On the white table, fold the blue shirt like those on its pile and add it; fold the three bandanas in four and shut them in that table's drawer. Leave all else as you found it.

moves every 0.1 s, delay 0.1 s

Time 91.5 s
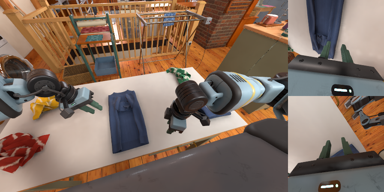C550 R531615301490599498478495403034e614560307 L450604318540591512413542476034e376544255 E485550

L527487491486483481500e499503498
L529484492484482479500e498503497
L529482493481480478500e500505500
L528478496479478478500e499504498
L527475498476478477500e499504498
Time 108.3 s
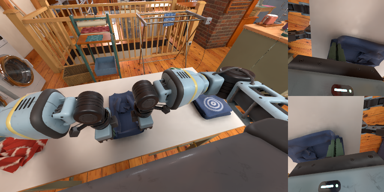C550 R499615306494600497526499403003e578562321 L468614298507600502473500596004e391559270 E485550

R494478521 L495478521
R494478521 L495478521
R494479521 L494479521
R494480522e495485502 L494480522e504485505
R494482523 L494482523
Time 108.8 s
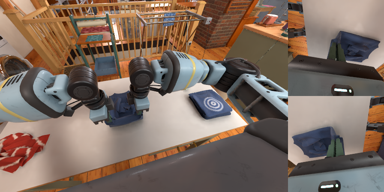C550 R496603317494600497526499403003e576554322 L465602309507600502473500596004e393552273 E485550

R494484524 L493485524
R493487526 L492488526
R492491528501500501500 L492491528
R492495529 L493495528
R492502528 L493502528
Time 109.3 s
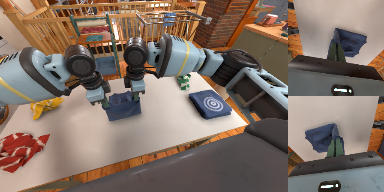C550 R492596332494600498526499403003e571551323 L461595323507600502473500596004e397549276 E485550

R492509527 L493509527
R493515526 L492515526
R493517525e488503500 L493517525
R494519523 L494519523500500500500
R494520522 L495520522e512505507
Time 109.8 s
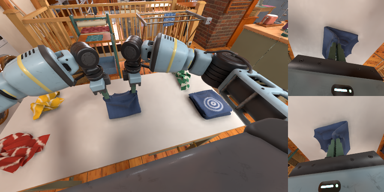C550 R488602346494600498526499403003e564553323 L457602338507600502473500596004e403552279 E485550

R494522521 L494521521
R494522521 L495522520
R495522521 L495522520
R495522520 L495522520
R494522520 L494522520
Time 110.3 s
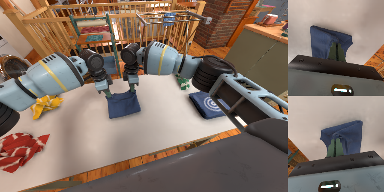C550 R485614357494600497526499403003e556558322 L454613349507600501473501596004e411556283 E485550

R494521520 L495522519
R496518516 L496518516
R497513511 L497513511
R498506506 L498506505
hold
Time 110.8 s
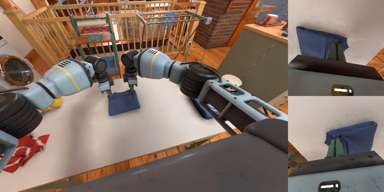C550 R483623365494600497526499403003e547561319 L452623357507600501473500596004e418560285 E485550

R500500500
hold
hold
hold
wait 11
R500499500500500500540 L501499501500500500540
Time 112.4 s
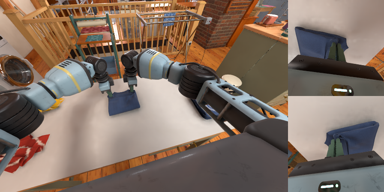C550 R483623366494600498526499403003e547561319 L452623357507600502473500596004e418560285 E485550

R500498500500500500540 L501499501500500500540
R500498500500500500538 L500498500500500500540
R500498500 L500498500500500500527
R500498500 L500498500
R500498500 L500498500
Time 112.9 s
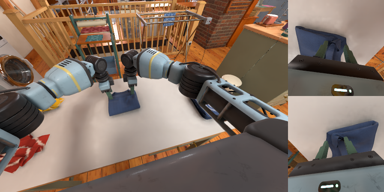C550 R483622366494600498526499403050e547561319 L452622357507600502473500596051e418560285 E485550

hold
hold
hold
hold
hold
hold
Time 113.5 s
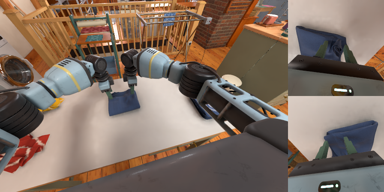C550 R483622366494600498526499403050e547560320 L452622357507600502473500596051e418560285 E485550

hold
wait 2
R507492498500500500486 L502494498499497500540
R514484497 L504487497499492501540
R521480496500500501500e531489507 L507484495499488502540
R526481494 L508487494499485502532
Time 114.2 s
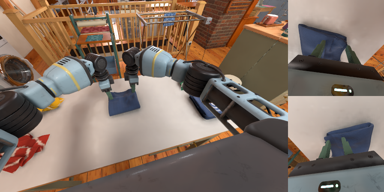C550 R487618365494600498526500403036e555558322 L453618357506600501466501594080e418558286 E485550

R529486494 L508492495499483501500e499493500
R529492495 L508497496500483501500
R530495496500500500500 L508500497500483501500
R530496496 L509501497499483500500
R530496496 L509501498499483501500
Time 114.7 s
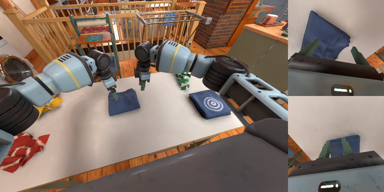C550 R503612362493600499526501403036e574556322 L458615354504600501438501578105e418556286 E485550

R531497496 L508501498499483501500
R531498496 L507501498500483501500
R530498497 L507501498500483501500
R529498497e526496494 L508501498499484501500
R528498497 L508501499499484501500
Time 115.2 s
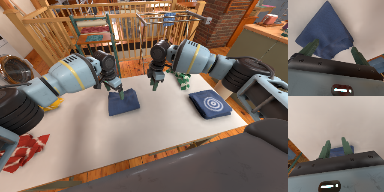C550 R519610360493600499526500403036e590556319 L462616353502600501416501554105e421557287 E485550

R528498497 L507501499500483501500
R527498497 L506501498500483501500e503498501
R525497497 L506502498500483501500e504498501
R524497497 L506502498500483500500e503500501
R524497497 L506503498500483500500
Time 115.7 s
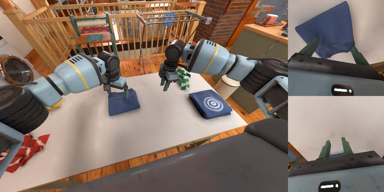C550 R533609359493600498526500403036e600555316 L465616352500600500404500528105e423557287 E485550

R523498496 L506504498500483500500
R522497497 L505505498500483500500
R521498497 L505506497500483500500
R520497497 L505506497500484500500
R519497497 L504507498500484500500
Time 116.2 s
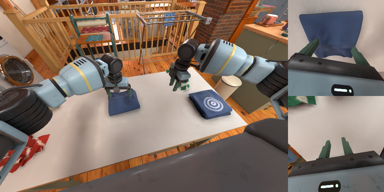C550 R546607357493600498526500403036e612554309 L469619351501600500400501492105e425559287 E485550

R516498498 L503506499500487500500
R511499498 L502504499500491500500
R505499499 L501502499500495500500
hold
R500500500
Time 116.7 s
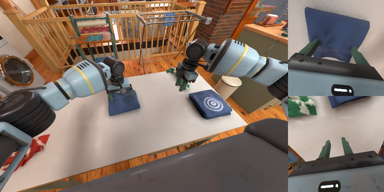C550 R553606356493600498526500403036e616553307 L470621350501600500403501474105e425561287 E485550

hold
L500501500
L501506499
L501512498
L501513498
L501511499
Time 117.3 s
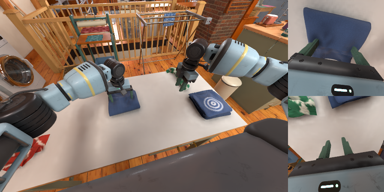C550 R553606356493600498526500403036e616553307 L470625349501600499403500474105e426563287 E485550

L500508500
L500506500
L500504500
L500502500
L500501500
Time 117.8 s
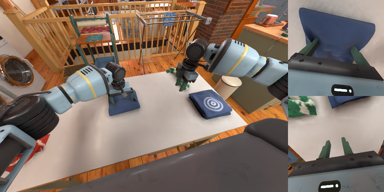C550 R553606356493600498526500403036e616553307 L470628350501600500403501474105e426564287 E485550

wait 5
L500501499500501500500
L501501499500504500500
L503501498500508500500
L505501497500513500500
L506501497500516501500
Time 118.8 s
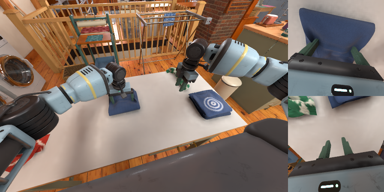C550 R553606356493600498526500403036e616553307 L471627349501600500401501485105e426564287 E485550

L507501497500517500500
L507501497500516500500
L507502497500516500500
L507501496500517500500
L507501496500517500500
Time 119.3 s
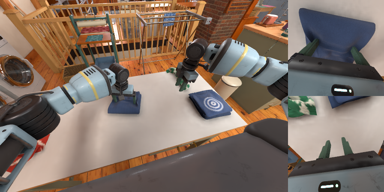C550 R553606356493600498526500403036e616553307 L475627347500600501401500516105e427564287 E485550

L506501497499515500500
L505502498499512500500
L503502498500508500500
hold
hold
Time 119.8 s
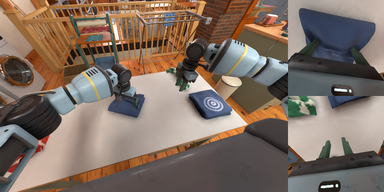C550 R553606356493600498526500403036e616553307 L477627346500600501406500533105e428565287 E485550

L500501500500501501500
hold
hold
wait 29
L501501499500502500500
L502501499500506500500
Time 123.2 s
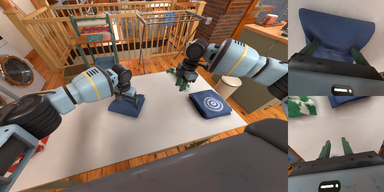C550 R553606356493600498526500403036e616553307 L477627346500600501406499534105e428564287 E485550

L504502498499510500500
L506502497499514500500
L508501497500517500500
L508501497500518500500
L508501497499518500500
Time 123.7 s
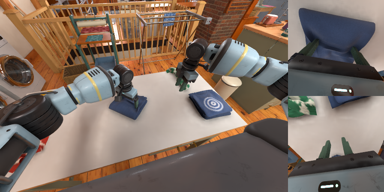C550 R553606356493600498526500403036e616553307 L480627345500600501415500552105e429564287 E485550

L508501497499518500500
L508501497500518500500
L508501497500518500500
L508501497500517500500
L508501497500517500500
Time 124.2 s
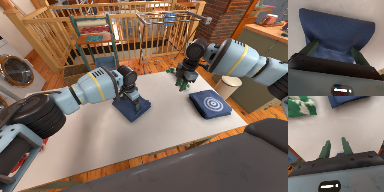C550 R553606356493600498526500403036e616553307 L484627344500600501436499577105e431564288 E485550

L508501497499518500500
L508501497499518500500
L508501497500518500500
L508501497500518500500
L508501497500517500500
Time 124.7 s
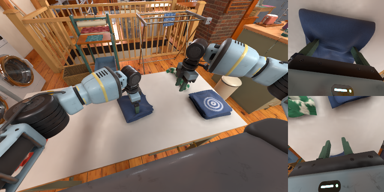C550 R553606356493600498526500403036e616553307 L489627342500600501467499594105e434564288 E485550

L508501497499517500500
L508501498499518500500
L508501498500518500500
L508501497500518500500
L508501497499518500500
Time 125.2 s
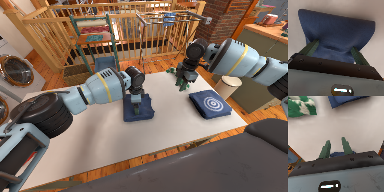C550 R553606356493600498526500403036e616553307 L493627341500600501499499600105e437564288 E485550

L508501497499518500500
L508501497500517500500
L508501497500517500500
L508501498500518500500
L508501498499518500500
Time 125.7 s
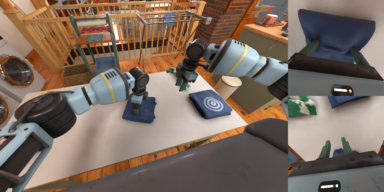C550 R553606356493600498526500403036e616553307 L497627339499600501531500595105e440564289 E485550

L508501498499518500500
L508501497500518500500
L508501497500517499500
L508501498499517499500
L508501498499518500500
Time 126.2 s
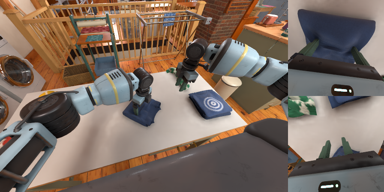C550 R553606356493600498526500403036e616553307 L501627338500600501557499582105e442564289 E485550

L508501498500518500500
L508501498500518500500
L508501497499518500500
L508501497499517500500
L508501498500517500500
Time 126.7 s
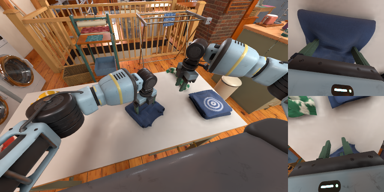C550 R553606356493600498526500403036e616553307 L506627337500600500582500557105e446564289 E485550

L508501498500518500500
L508501498500518500500
L508501498499518500500
L507501498499516500500
L506501498500512500500
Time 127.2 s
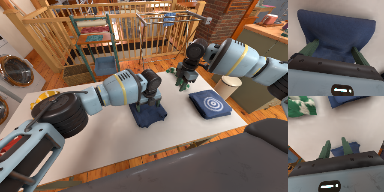C550 R553606356493600498526500403036e616553307 L510627336500600500596500528105e450564289 E485550

L504501499500508500500
hold
hold
hold
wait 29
R501502498500500500519 L500490500500499500500
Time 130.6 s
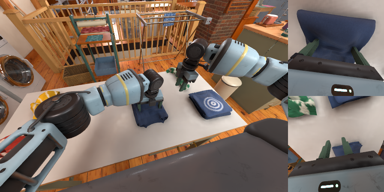C550 R553606356493600498526500403036e616553307 L511627336500600501598500519105e450564289 E485550

R502504495 L499479499499497500500
R502504492 L498479499499493499500
R501505491 L497485499500489499500
R500505491 L496491498501486500500
R499504491501500501500 L495495497501485500500
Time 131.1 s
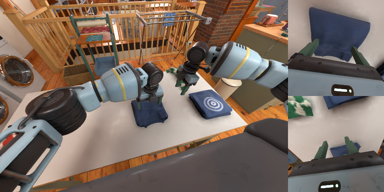C550 R553609352493600498526500403055e618554305 L510619335501600500594499534105e447560290 E485550

R499504492 L494498496501484499500
R498503493501500500500 L493498495501484499500e488498501
R496503493 L493498495500484499500
R495503492e502497499 L493499494500484499500
R494503492501500500500 L493499493501484499500
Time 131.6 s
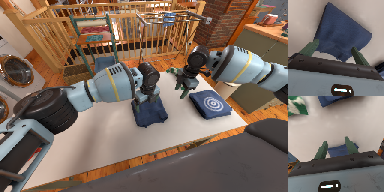C550 R552611347493600500526502403055e620554304 L507617332502600502579497561105e440560289 E485550

R493502493 L492499492501485500500
R493502492 L492499492501484500500
R493502492 L493500492501484499500
R492503492501500501500 L493500492500484499500
R491503492 L493499492500484499500
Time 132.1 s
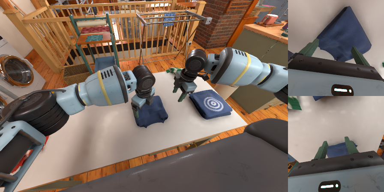C550 R548611344492600501526503403055e619555304 L503617328503600504560495580105e434562289 E485550

R491503492 L494499492501485500500
R491503492501500500500 L494500492501485500500
R492504491 L495500493501484499500
R492504490 L496500493501484499500
R491505490501500500500 L496501493501484499500e493501498
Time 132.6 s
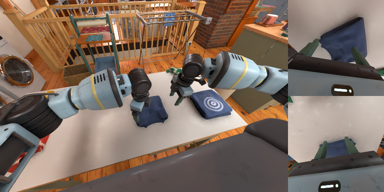C550 R543614338492600503526505403055e618556305 L499617324503600506530493595105e428564287 E485550

R490506489 L497501494501484498500
R489506489501500500500 L498502494501484498500
R488507488501500501500 L498504493501485498500
R486508488502500501500 L498505493501485498500
R485508487 L499505493501484498500
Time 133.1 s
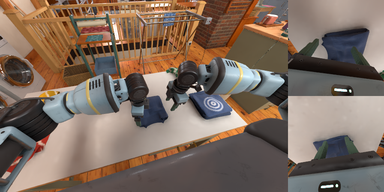C550 R536617332491599506526508404055e615559306 L498618320504599509500491600105e424567286 E485550

R485508486501500500500 L499506494501484498500
R485509487502500500500 L499506494502485498500
R487508489 L500505494501488499500
R491505492 L500504496501491499500
R496503496
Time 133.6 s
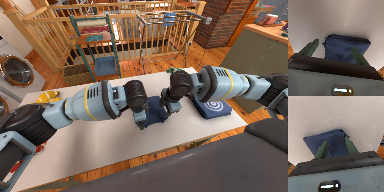C550 R529621326491599508526510404055e610562309 L498621317504599512475489596105e423571284 E485550

L500501500500499500500
L500500500
hold
L500500500500500500460
R500501501 L500501501500500500460
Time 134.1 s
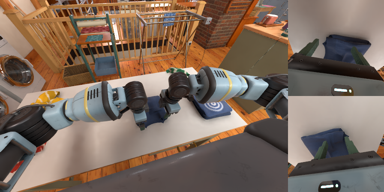C550 R529622326491599508526510404055e610563309 L498621317504599512474489596100e423571284 E485550

R500502503 L500503503500500500460
R500503503 L501503503500500500469
R499504503 L501503503
R499504503 L501503502
R500503503 L501503502
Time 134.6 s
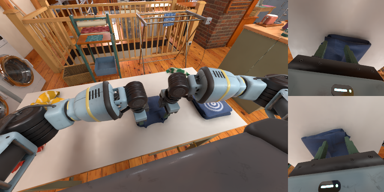C550 R529623327491599508526510404055e610563309 L498623319504599512474489596054e424572284 E485550

R500503503 L501503503
R500503503 L501503503
R500502502
hold
hold
R500500500500500500497
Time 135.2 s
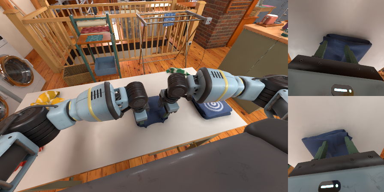C550 R529625328491599508526510404055e610564309 L498624320504599512474489596054e424572284 E485550

R500503500500500500509 L500503500
R499508501 L500509501
R499512501 L500513501
R500512500 L500512501
R500510500 L501510500
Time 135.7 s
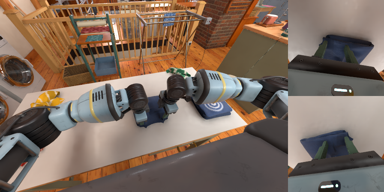C550 R528628329491599508526510404054e609566309 L498628320504599512474489596055e425574283 E485550

R500509500 L501508500
hold
R500504500 L500505500
L500504500
R501503500
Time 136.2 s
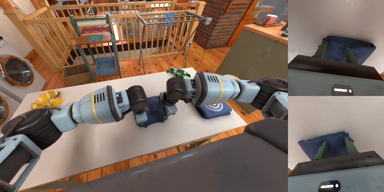C550 R528630329491599508526510404054e609566309 L499629320504599512474489596054e425575284 E485550

hold
L500503500
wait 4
R500503500500501500490 L500503500500500500490
R500503500500501500490 L500504500500500500490
R500503500500500500490 L499503500500500500490
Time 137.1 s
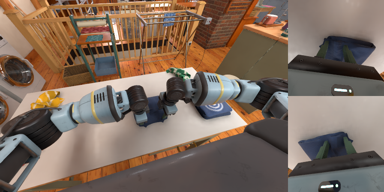C550 R528630329491599508525511404044e609566309 L499629320504599512474489596045e425574283 E485550

R501503500500500500490 L499503500500500500490
R501504500500500500490 L500504500500500500490
R501503500500500500490 L500503500500500500490
R501503500499500500490 L499503501500500500490
R501503500499500500490 L499503501500500500490
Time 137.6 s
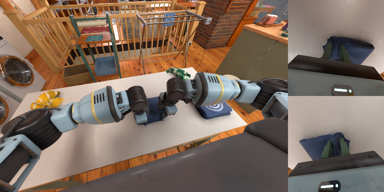C550 R528630329490599509525511404026e609566309 L499629320505599513474489596021e425575283 E485550

R501504500500500500490 L499503501499500500490
R501504500500500500490 L500503500499499501491
R501503500499500499491 L500503500500499501494
R501503500499500499493 L499504501500500500495
R501504500499500500494
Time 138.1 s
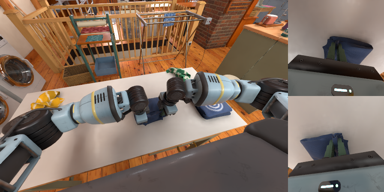C550 R528630329490599509526511404011e609566309 L499629320504599512474489596007e425575283 E485550

R501504499499500500494 L499503500
R501504499499500499494
R501504500500500499495
hold
R501503499 L499504501
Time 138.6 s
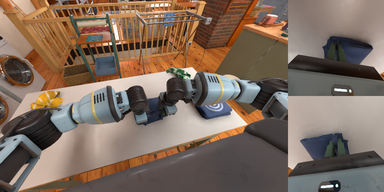C550 R528630329490599509526512404011e609567309 L499629320505599512474489596007e425575283 E485550

hold
R501504500
L499503500
hold
hold
hold
L499504501
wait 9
R501501500 L499501501
R501498500 L499499501
R501495501 L499495501
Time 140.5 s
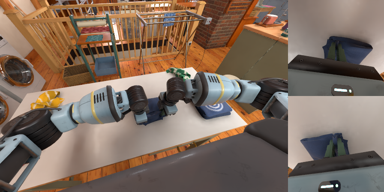C550 R528629329490599509526511404011e609566309 L499629320504599512474489596007e425575283 E485550

R500491501 L499491502
R500489501 L500489502
R500489501 L500489501
R500491501 L500491501
R499493501 L500494501
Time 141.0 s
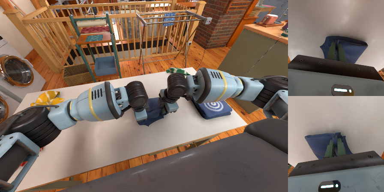C550 R528624329490599509526511404011e609564309 L498624321504599512474489596007e425572284 E485550

L500497500
L500499500
hold
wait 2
R500502500
R500504499 L500502499499500500500
